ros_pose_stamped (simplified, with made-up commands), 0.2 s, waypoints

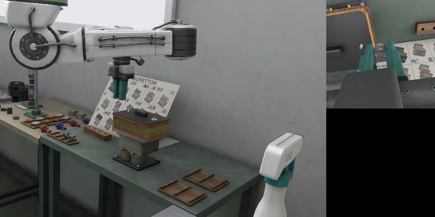R 741 141 1031, 0 0 -100, -4 100 0, 21. Base. Camera -104 -782 1306, 75 62 -24, 65 -75 8
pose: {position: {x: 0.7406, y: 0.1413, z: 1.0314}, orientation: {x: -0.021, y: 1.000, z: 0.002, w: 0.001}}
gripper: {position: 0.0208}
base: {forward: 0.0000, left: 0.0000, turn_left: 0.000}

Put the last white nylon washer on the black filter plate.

pose: {position: {x: 0.7506, y: 0.1041, z: 1.0241}, orientation: {x: -0.021, y: 1.000, z: 0.000, w: 0.001}}
gripper: {position: 0.0109}
